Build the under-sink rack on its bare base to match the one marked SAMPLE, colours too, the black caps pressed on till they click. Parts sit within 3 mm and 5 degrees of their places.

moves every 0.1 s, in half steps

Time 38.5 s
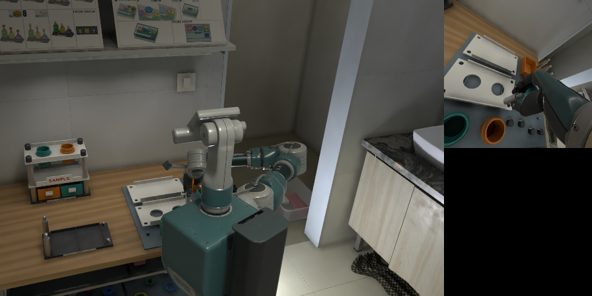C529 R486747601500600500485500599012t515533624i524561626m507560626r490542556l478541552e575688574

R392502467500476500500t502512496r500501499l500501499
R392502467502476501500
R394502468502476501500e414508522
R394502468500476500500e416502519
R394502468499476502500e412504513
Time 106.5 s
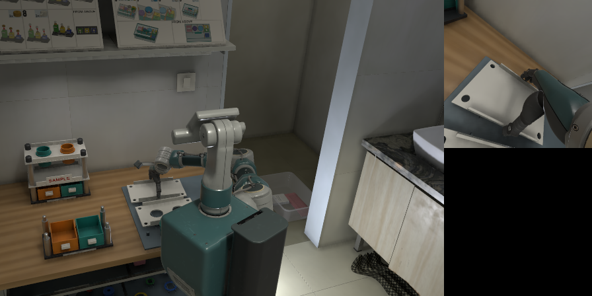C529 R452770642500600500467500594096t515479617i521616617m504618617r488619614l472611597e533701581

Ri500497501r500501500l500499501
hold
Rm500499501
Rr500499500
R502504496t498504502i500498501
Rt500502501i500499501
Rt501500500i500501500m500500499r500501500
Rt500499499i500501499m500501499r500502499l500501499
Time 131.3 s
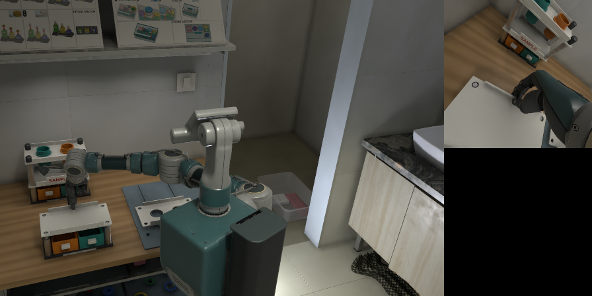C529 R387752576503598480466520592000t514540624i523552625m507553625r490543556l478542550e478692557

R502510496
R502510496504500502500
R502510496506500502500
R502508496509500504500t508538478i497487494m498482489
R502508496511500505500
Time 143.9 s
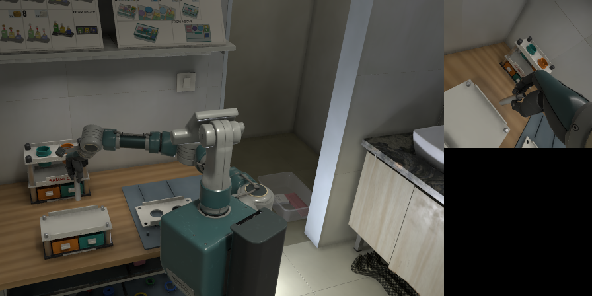C529 R389727581500600499430501572013t515534624i524561625m507562625r490543556l478542551e492681568

R415488425502480501500
R415486425502480501500
R419492429499482502500
R429498437499484502500
R454512459502488501500
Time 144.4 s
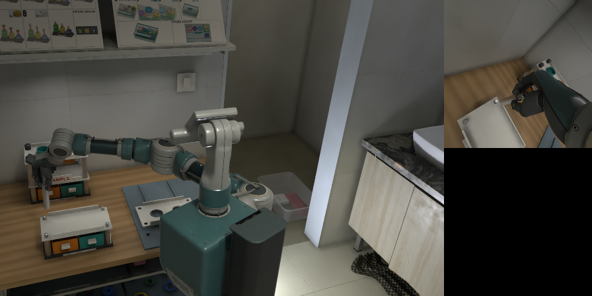C529 R368725564500600499420500559013t515534624i524561625m507562625r490543556l478542551e473680552

R481524479
R498522495
R503508499499500502500
hold
hold
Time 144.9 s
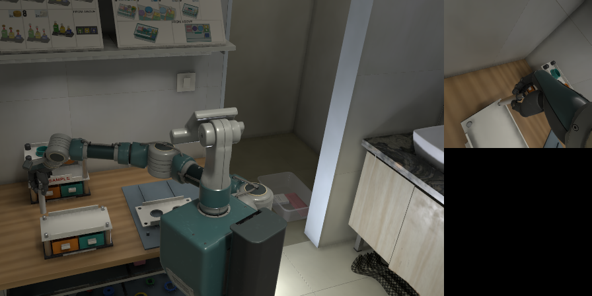C529 R367728563500600500419500558013t515534624i524561625m507562625r490543556l478542551e471682549

hold
hold
R502500501
R504500502
Rt500509498m499494498
hold
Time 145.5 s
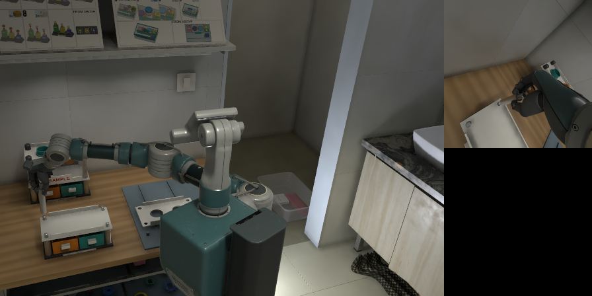C529 R367729563500600500419500558013t515533624i524560625m506562625r490543556l478542551e471682549

hold
hold
hold
hold
R497506497500500496500
R495516496501500494500
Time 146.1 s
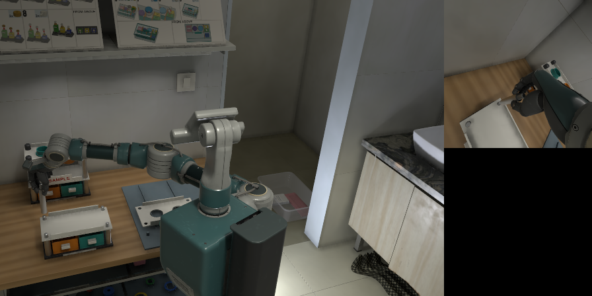C529 R366729563502600499419502558012t515533624i523560625m506561625r490543556l478542551e470682548

R495518491501500494500
R500516496
R502514496
R503516499
R503518499
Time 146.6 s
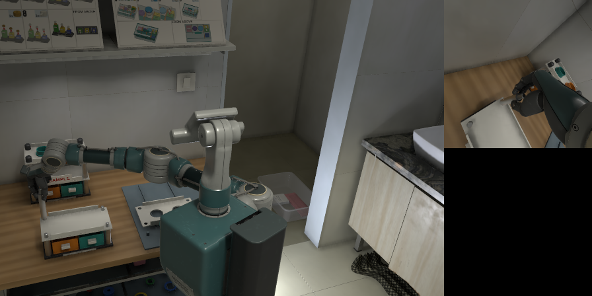C529 R366734563504600499419503558012t515533624i523560625m506561625r490543556l478542551e468685545

R502520496
R502514496
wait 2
Rt500508498i500497499m500496498
Rt500503500i500499500m500499500
Rt500499500i500501500m500501500
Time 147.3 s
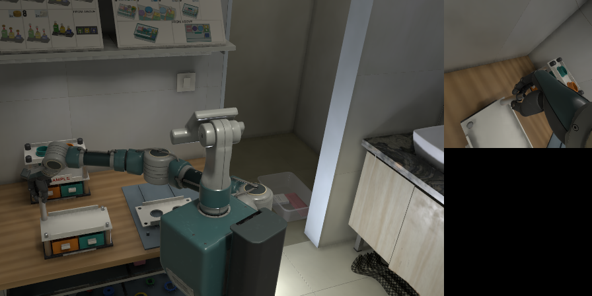C529 R366736563503600500419503558013t515532625i524560625m506562625r490543556l478542551e468686545

Rt500499500i500502500m500501500
Rt500498500i500502500m500502500
Rt500498500i500503500m500503500
Rt500494500i500506500m500506500r500499502l500499501
Rt500493499i500507500m500506500r500497503
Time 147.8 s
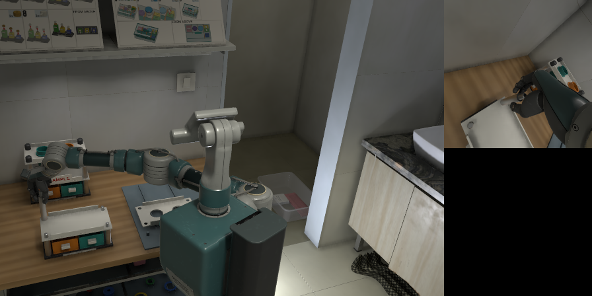C529 R366737563504600500419503558024t514528625i524566625m506567625r490542557l478541551e468686545

Rt500494500r500498506l501498505
Rr500499504l501499504
R503494499i500501500m501501500
R503472499t501500500r500501504l501499503e497482497
R505448498r500500504e498470499
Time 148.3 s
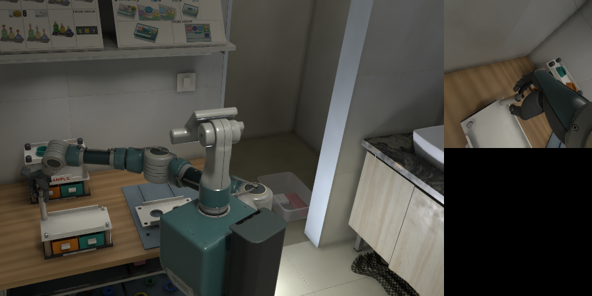C529 R366733563503600500419503558032t515523625i524570625m506570625r490540563l479539557e468685545

R512426503500502500500r500501503l500499502e507460505
R523424512500504500500r500500502l500500502
R549448532500510500500i500501501
R576480552500516500500
R592502565500518500500
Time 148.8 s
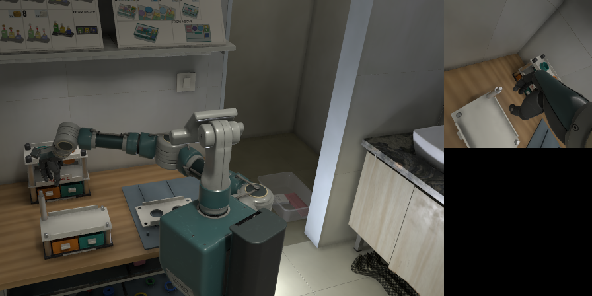C529 R377721571503600500424502565032t515523625i524571626m507570625r490540566l479539559e476677555

R594508566500518500500
R592510561500518500500e576502563
R590510560500520500500e573496553
R590508560500518500500
R589510562500518500500
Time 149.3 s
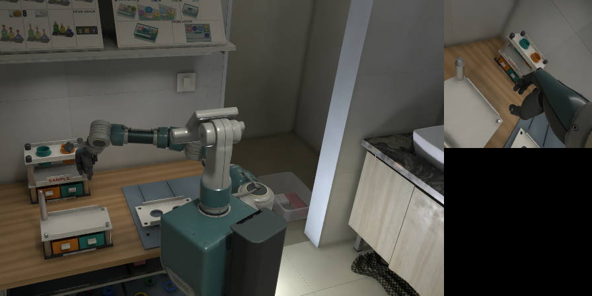C529 R401724588502600499436502577032t515523625i524571626m507570625r490540566l479539559e498678572

R589508562500518500500
R589510562500520500500
R589508562501518498500e570500525
R589508562501518498500
R587508561500518500500
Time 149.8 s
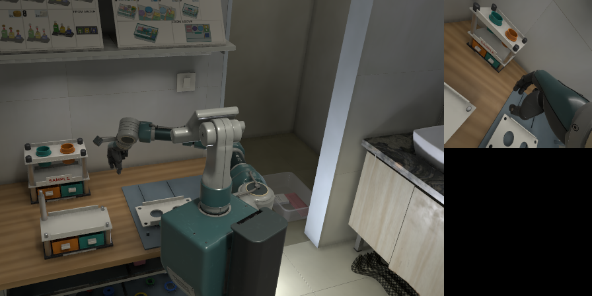C529 R424726604502600500450501586032t515523625i524571626m507570625r490540566l479539559e518679580

R590510560500520500500
R589508562500518500500
R589508562500518500500e569504507
R589508562500518500500e566502504
R589508562500520500500e560502502
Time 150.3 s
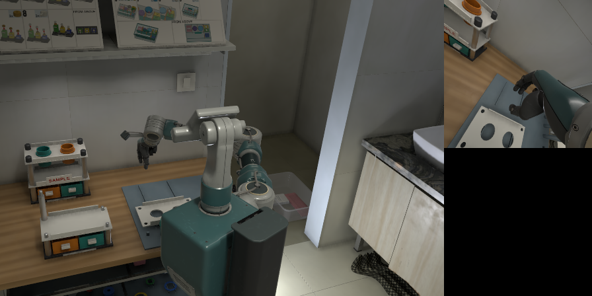C529 R447729621501600499465501593032t515523625i524571626m507570625r490540566l479539559e536680582

R589510562500520500500e559508499
R589508562500518500500e558504496
R590508560501518498500
R589506562502518501500
R589508562502518501500
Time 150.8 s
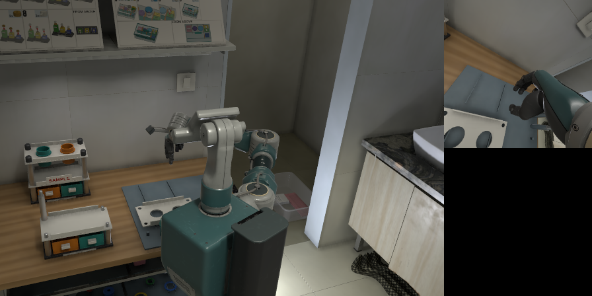C529 R470731638500600499481501598032t515523625i524571626m507570625r490540566l479539559e551682582

R589508562502518501500
R589508562500520500500
R588508559500520500500e533502494
R590508560500518500500e528500495
R589506562503518499500e522500494
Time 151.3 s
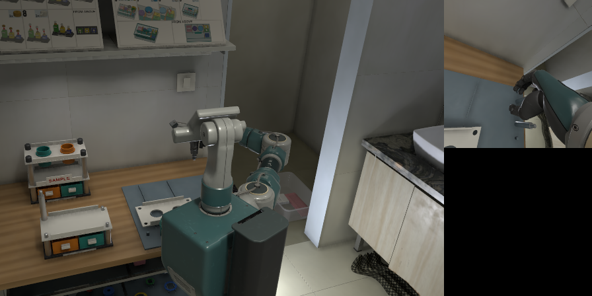C529 R494734654500600499497501600032t515523625i524571626m507570625r490540566l479539559e561683579

R589508562503518499500e514504497
R588510559502518501500e512504498
R579516553502518501500
R566522545502514501500
R541528526500508500500
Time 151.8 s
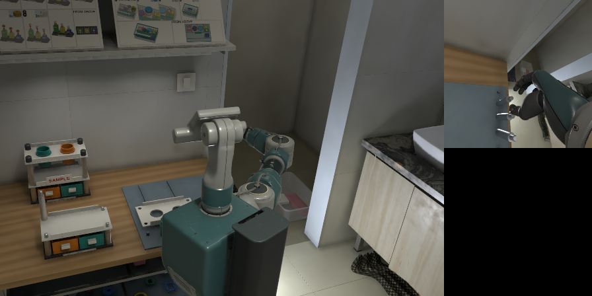C529 R514739669500600500511501599032t515523625i524571626m507570625r490540566l479539559e564684579

R516528509500504500500
R501520498
R500506496
hold
hold
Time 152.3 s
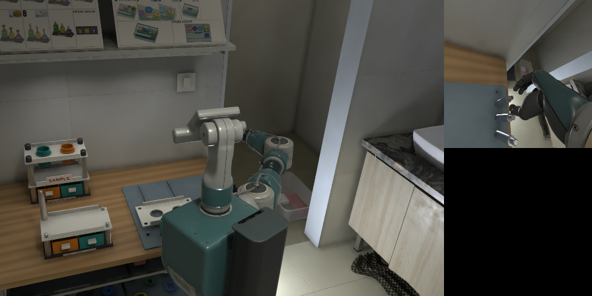C529 R515742669500600499513501599032t515523625i524571626m507570625r490540566l479539559e564686579

hold
R499498497
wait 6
R498496495
hold
hold
hold
R499516497
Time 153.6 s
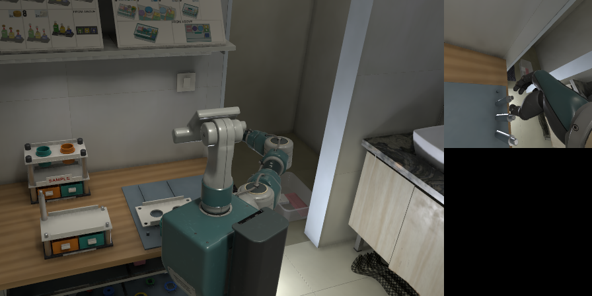C529 R514742669500600499512501599032t515523625i524571626m507570625r490540566l479539559e563686579

R499532497
R499542497
R499540497
R500540496
R500536496
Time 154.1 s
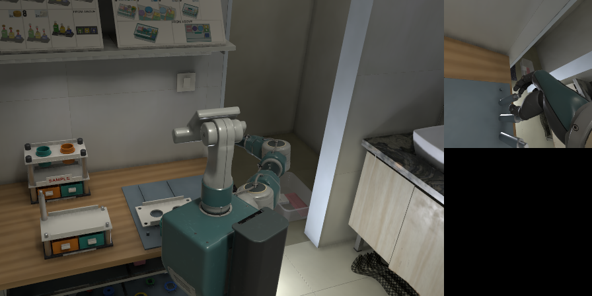C529 R514752669500600499512501599032t515523625i524571626m507570625r490540566l479539559e562689579

R502522496
hold
hold
hold
Rt500503500i500496500m500498501
R499498497t500506500i500493500m500496501
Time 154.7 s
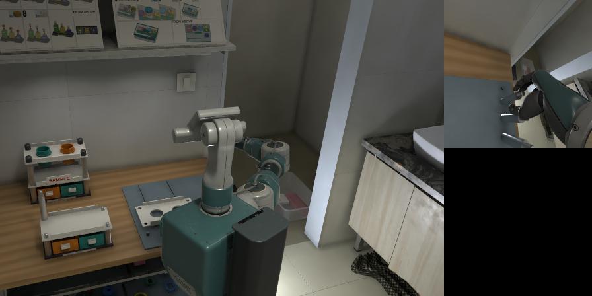C529 R514755669500600499512501599031t515524625i524570626m507570625r490540566l479539559e562690579

Ri500493500m500495500
Rt500505500i500493500m500494500
Rt500504500i500493500m500494500
Rt500504500i500493500m500494500
Rt500505500i500493500m500494500
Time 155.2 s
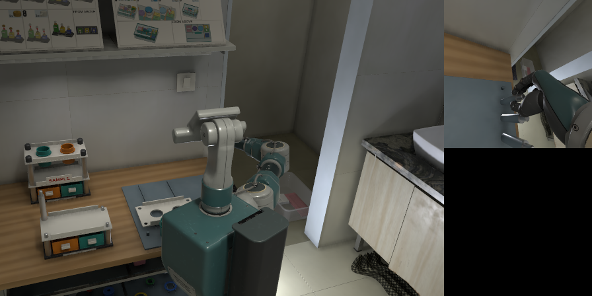C529 R514755669500600499512501599015t515531625i524559626m507562626r490540566l479539559e562690579

Rt500503499i499497499m500498499
Rt500508497i499497498m499497498r500500499l500500499
Rt501512496i499495497m499496497r500500497l501500497
R500494496t501513496m500495497
R500472496i499494498m500494498r500500497l501501497
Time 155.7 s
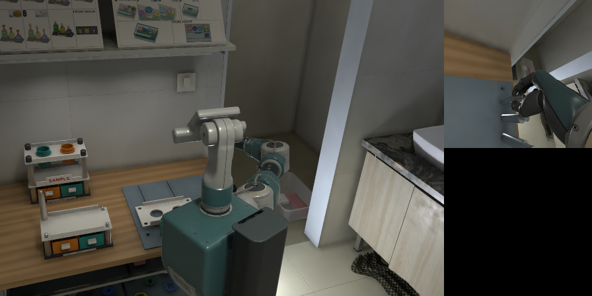C529 R514755669500600499512501599012t515532624i524557625m506561625r490540564l479539557e562690579

R495448491r500500497l501500497
R477436473502494501500r500500497l500500498e511476500
R455442453500488500500i498494498r500500497l500500498e512478497
R436458436500484500500e510484498
R425476427500482500500r500501497l500501498
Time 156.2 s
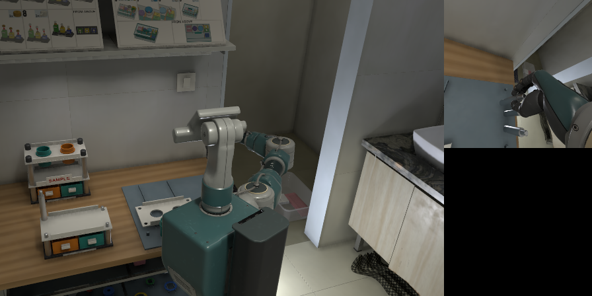C529 R506742661499600500506500600011t515532624i524557625m506561626r490540560l479539553e565685578

R420486423501480498500
R419486420500480500500
R419486420498480499500r499501498l500501499
R421486421498480499500
R418486422500480500500e477490508
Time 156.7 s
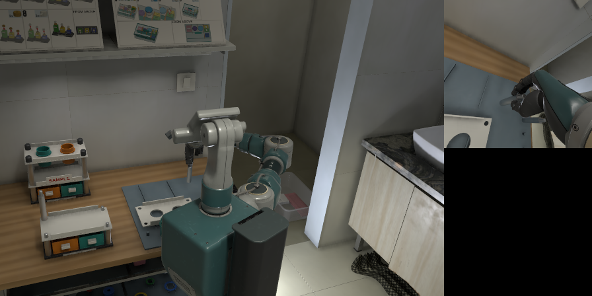C529 R485739642500600500488500599011t515532624i524557625m506561626r490542557l478541551e563685579

R419486420500480500500
R421486421500480500500
R421486421500480500500
R420488422499480502500
R420486423497480501500
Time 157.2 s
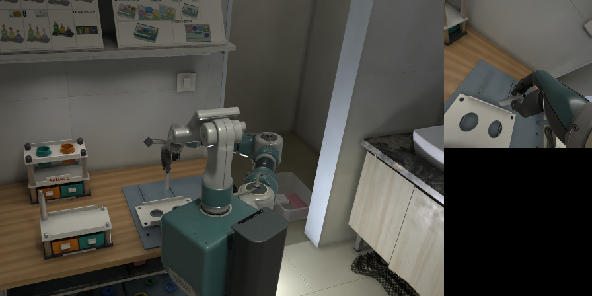C529 R464736622500600500471500596011t515532624i524557625m506561626r490542556l478541551e554684581

R421486421498480499500e449492509
R421484421500480500500e443492506
R419486420500480500500e442492504
R421486421500480500500e438494502
R420486423500480500500e433496500
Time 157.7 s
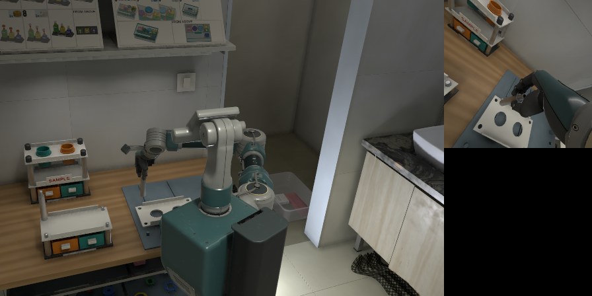C529 R443733603500600500454500589011t515532624i524557625m506561626r490542556l478541551e539682583

R421486421500480500500e430496496
R421486421500480500500e429498494
R421486421500480500500e430492490
R420486423499480502500
R420486423499480502500m500493497r500501499l500501500
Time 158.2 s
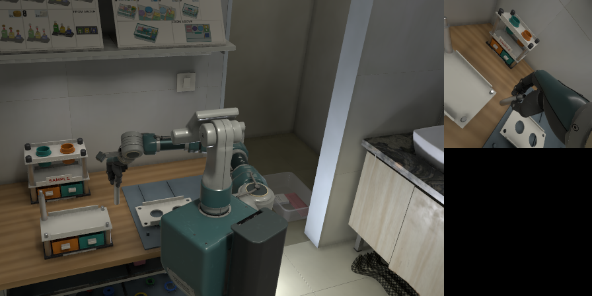C529 R423730583500600500439501579011t515532624i524557625m506561626r490542556l478541551e520681580

R421484421500480500500
R421488421500480500500
R421486421502480501500e422494469
R421486421501480503500e422492465
R421486421501480503500e426488460
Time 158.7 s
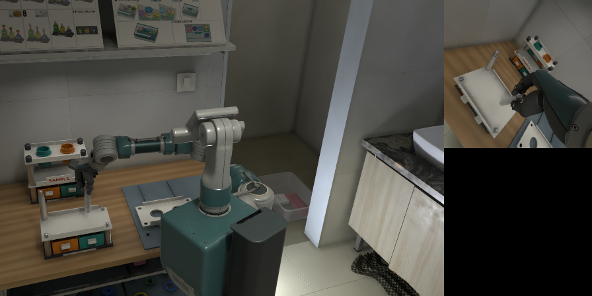C529 R402726564500600500426500567011t515532624i524557625m506561626r490543556l478542551e500679573

R421488421500480500500
R422486423500480500500
R422486423499480502500
R428498428499482502500
R440510437502484501500
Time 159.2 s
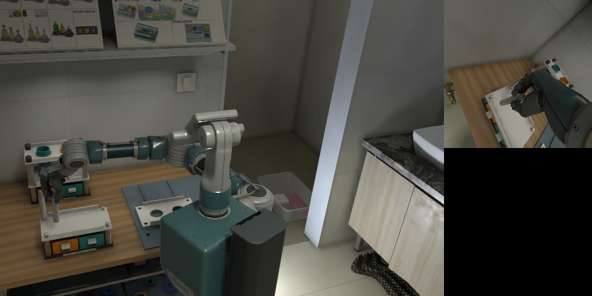C529 R381724544500600499415501553011t515532624i524557625m506561626r490543556l478542551e481679560

R463522460e468512469
R486528483e486512487
R499520497499500502500e497508497
hold
hold
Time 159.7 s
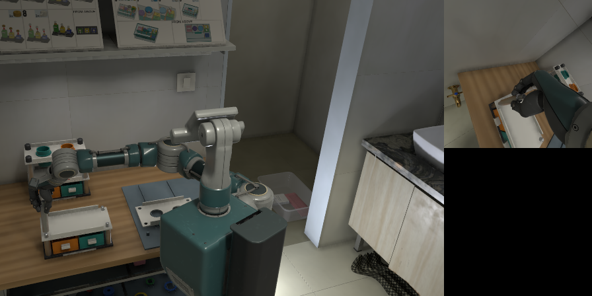C529 R376729540500600500413500549011t515532624i524557625m506561626r490543556l478542551e477681556

hold
hold
hold
R501502498
R503502499
hold
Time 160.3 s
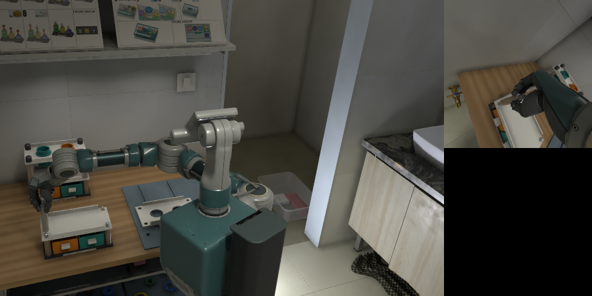C529 R376729540500600499413500549011t515532624i524557625m506561626r490543556l478542551e477681556

hold
hold
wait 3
R495506496502500494500
R489512495503500493500
R490516493502500494500
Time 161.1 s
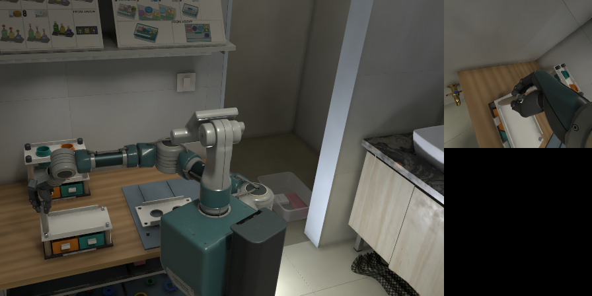C529 R376730540503600501413502549011t515532624i524557625m506561626r490543556l478542551e475681554

R497514497
R501514498
R503516499
R501518498
R501518498
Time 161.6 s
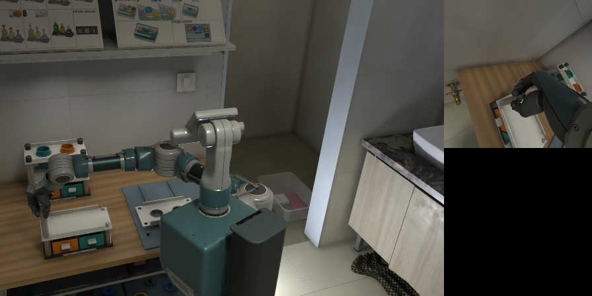C529 R375735539503600501413503549011t515532624i524557625m506561626r490543556l478542551e474684554

R501512498
hold
hold
R501502498t501505499i499497499m500496498
Rt499500500i500499500m500499500
Rt500499500i500501500m500501500
